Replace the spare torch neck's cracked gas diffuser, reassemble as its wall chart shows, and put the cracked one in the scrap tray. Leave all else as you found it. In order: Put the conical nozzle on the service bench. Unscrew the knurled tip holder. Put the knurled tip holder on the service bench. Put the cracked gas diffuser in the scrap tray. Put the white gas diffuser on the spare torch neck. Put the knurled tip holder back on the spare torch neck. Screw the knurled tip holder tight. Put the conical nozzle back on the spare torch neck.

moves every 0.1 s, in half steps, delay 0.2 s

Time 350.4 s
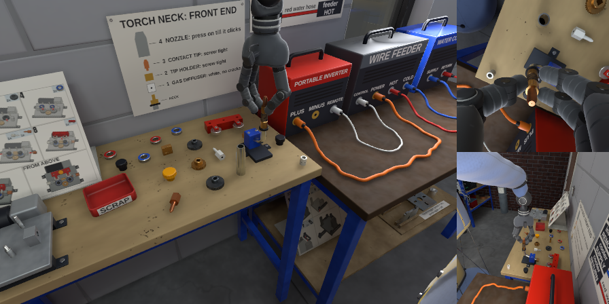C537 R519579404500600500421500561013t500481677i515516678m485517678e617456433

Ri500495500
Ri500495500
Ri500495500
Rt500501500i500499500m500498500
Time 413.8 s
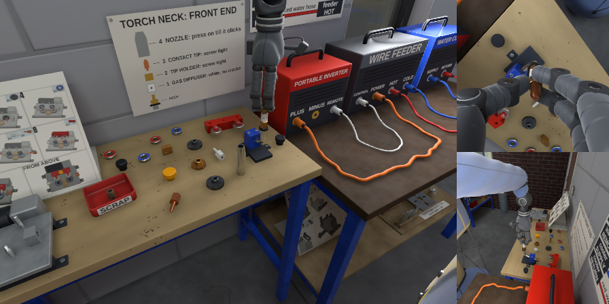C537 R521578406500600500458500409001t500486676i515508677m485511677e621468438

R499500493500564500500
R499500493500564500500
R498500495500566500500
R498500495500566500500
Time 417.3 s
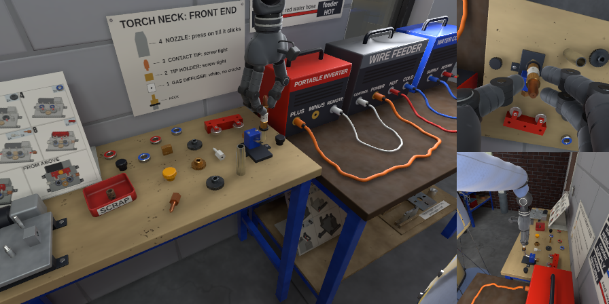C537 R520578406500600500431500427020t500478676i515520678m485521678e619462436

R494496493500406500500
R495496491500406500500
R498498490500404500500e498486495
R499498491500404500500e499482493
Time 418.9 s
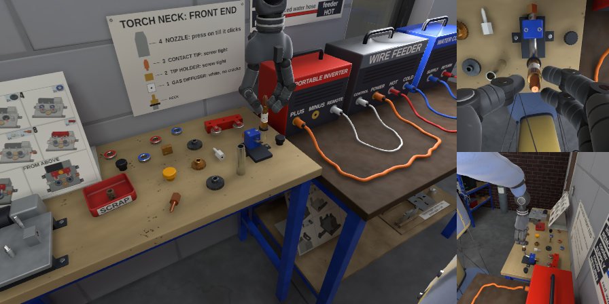C537 R521578404500600500585500553020t500478677i515520678m485521678e619450429

R503498503500408500500
R501496503500408500500t500506500m500496500
R499496502500408500500t500505500i500495500m500496500e499486491
R498498504500410500500t500501500i500499500m500496501
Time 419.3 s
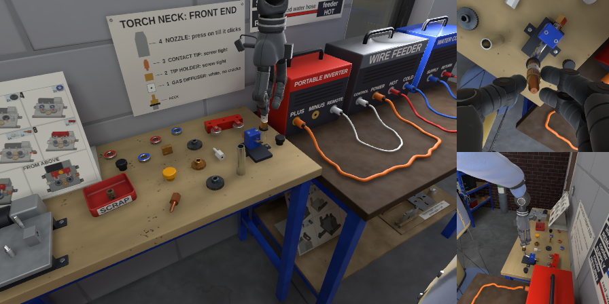C537 R522578405500600500530500595013t500482677i515517678m485518678e619447428

R498498504500418500500m500496500
R499498502500452500500i500500499m500495500
R500498500500484500500m500494500
hold
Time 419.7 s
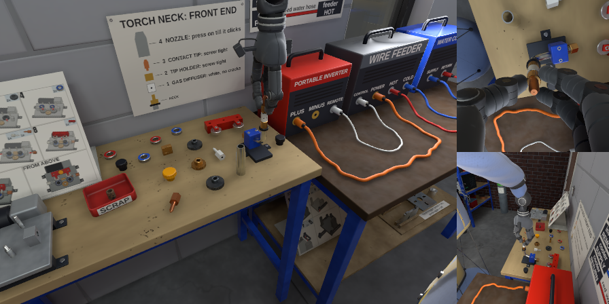C537 R521578406500600500468500595011t500482678i515516678m485514678e619444426

Rt500503499m500499500
R500498496500510500500t500510496i500495498m500496497e498500499
R500498494500544500500t500516493i500490496m500492495e500506504
R500496494500578500500t500520491i500487495m500489494
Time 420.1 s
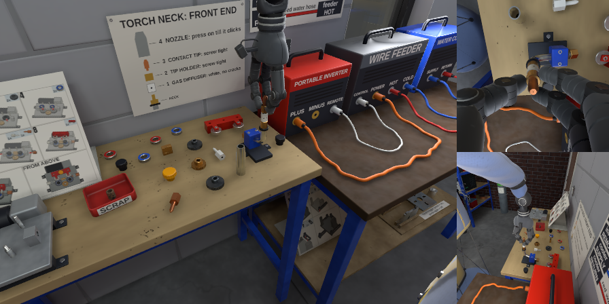C537 R522578406500600500466500594008t500482678i515516678m485509678e618444426

R500496494500592500500t500517492i500487495
R500496494501594498500m500496499e502518512
R499496493501594498500
R499496493503594499500t500516493e501516509
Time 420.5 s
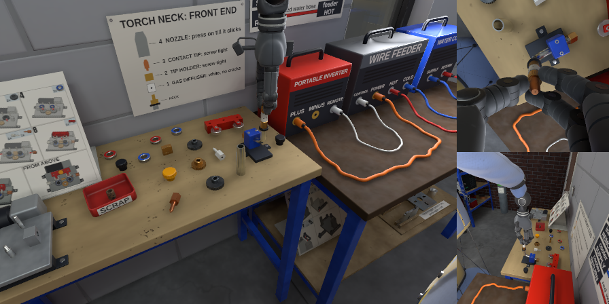C537 R522578405500600499521501598000t500485676i515516677m485499673e619447428

R499496493502594501500i500486495
R499496493500594500500e502520512
R499496493500594500500
R497496492500596500500
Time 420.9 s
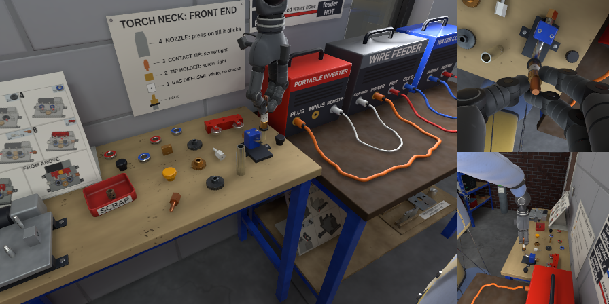C537 R521578404500600500580500560000t500485676i515516677m485499673e619451430

R497498492501596498500e496518509
R497498492501598498500
R496496494500598500500e498518510
R496496494500598500500
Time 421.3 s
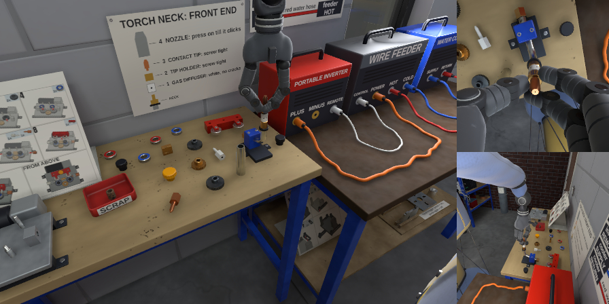C537 R520578404500600500600500493000t500485676i515516678m485499673e618454432

R496498494500598500500
R496498494500598500500e500524511
R495496496500598500500
R495496496500598500500e501518509
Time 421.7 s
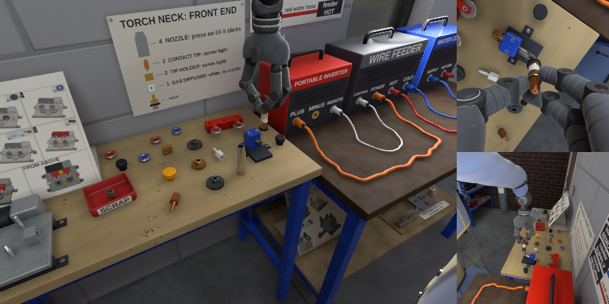C537 R519579405500600500568500427000t500485676i515515678m485499673e618458434

R497498497500598500500
R497498497500596500500
R497498497500596500500e503520508
R496498498500598500500
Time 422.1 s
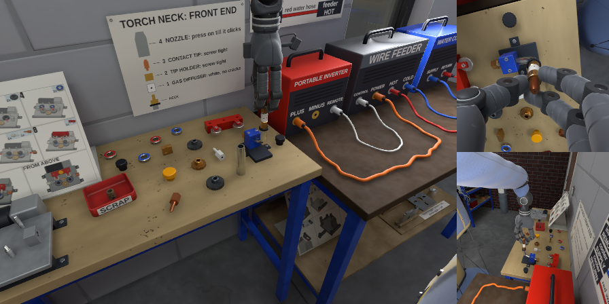C537 R519579406500600500502500400000t500485677i515515677m485499673e618462436

R497498497500598500500e505520509
R498498499500598500500
R498498499502598501500e507520509
R499498497502598501500
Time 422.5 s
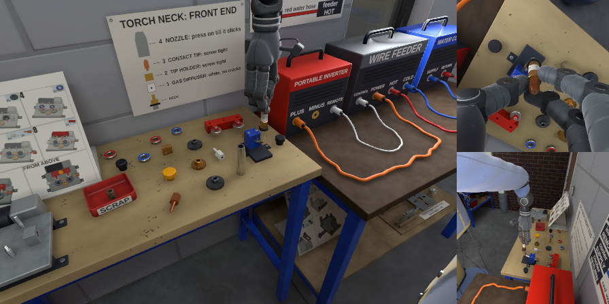C537 R519579407500600500434500425000t500485677i515515677m485499673e619465437

R499498497500598500500e507520509
R499498497500594500500e508510506
R499498497502592501500t500515493i500488495e507482494
R501498498502592501500t500507497i500495498e508482492
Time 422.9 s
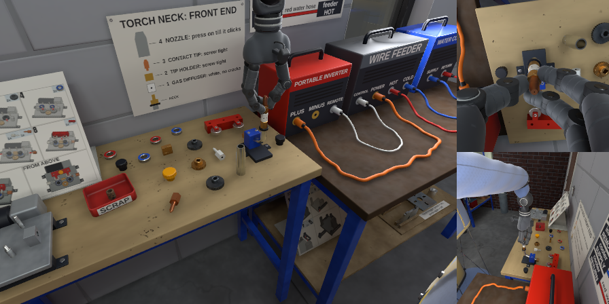C537 R520579407500600500401500488000t500485677i515515677m485499673e620468438

R502498496500592500500t500499500i500501500m500501500
R501496498500582500500t500498500i500502500m500502500e508512506
R501498498500548500500t500498500i500503500m500504500
Rt500497500i500504500m500505501
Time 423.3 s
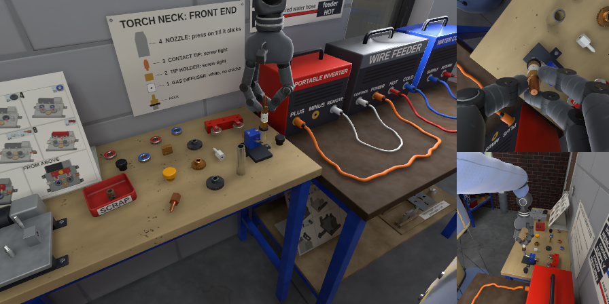C537 R521579407500600500415500553002t500482677i515516678m485499673e621466437

R500498496502502501500t500496499i500506500m500514502
Rt500496499i500503500m500515503
Rt500499499m500513503
Rm500508502
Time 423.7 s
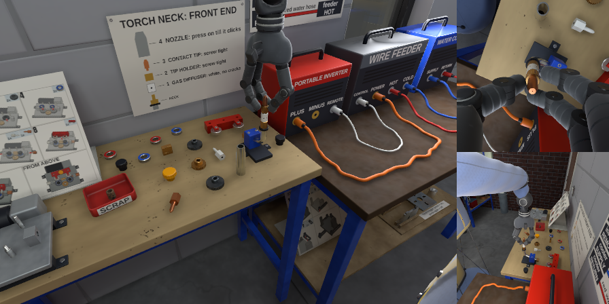C537 R521579407500600500423500564014t500478677i515521678m485508674e621466438

Rt500501500m500505502
hold
hold
R499498497500462500500
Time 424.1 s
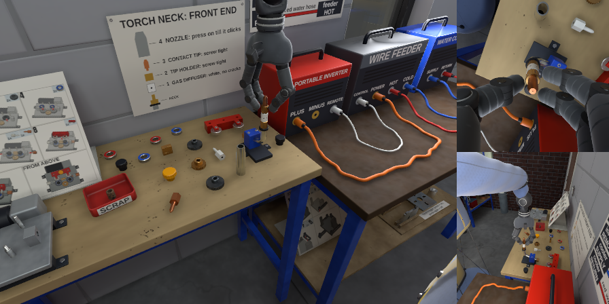C537 R521579407500600500423500564020t500478676i515521678m485519678e622466438

R496498498500422500500e499494497
R494498498500408500500
R493496497500406500500e494486493
R493496497500406500500e494488493
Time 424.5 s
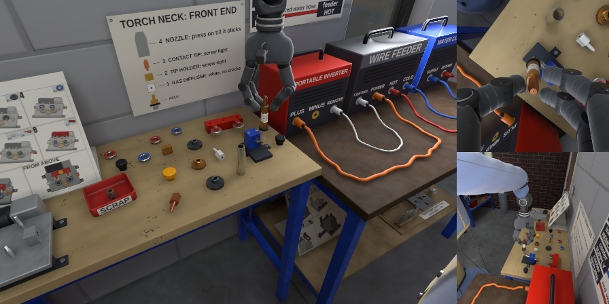C537 R521579407500600500403500522020t500478676i515521678m485520678e621465437

R493496495500406500500e493490495
R495498496500406500500e495490496
R493498495500404500500
R494498493500404500500e494488493
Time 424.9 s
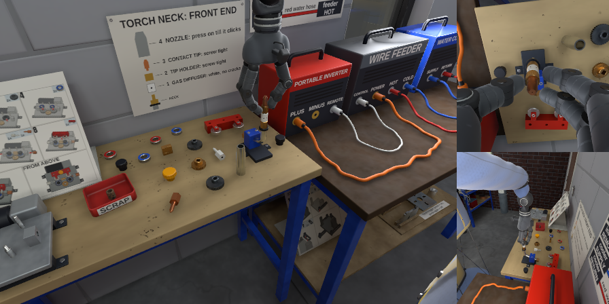C537 R519579407500600500412500452020t500478676i515521678m485520678e619461435

R497498492500404500500e495484491
R498496490500404500500
R498496490500404500500e496488494
R499498491500404500500e497486492
